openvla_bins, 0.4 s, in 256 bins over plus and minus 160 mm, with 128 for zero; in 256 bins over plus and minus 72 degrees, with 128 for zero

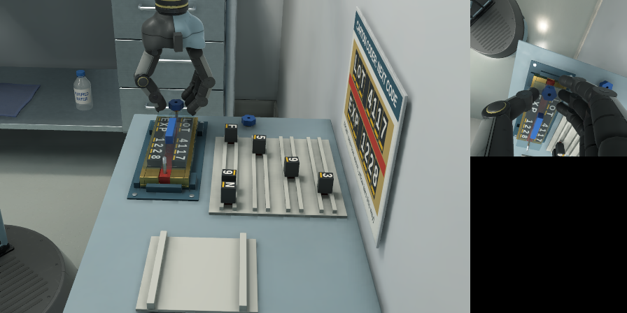R -117 -113 1140, -2 86 52, 97 -11 22, 36, tips 0 -30 176, 30 27 177, 0 29 179, -30 27 177. Base. Camera 572, 2 -85 -52

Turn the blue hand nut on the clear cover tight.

129 128 128 129 72 94 60 128 128 128 128 129 129 128 127 127 128 128 129 128 128 128
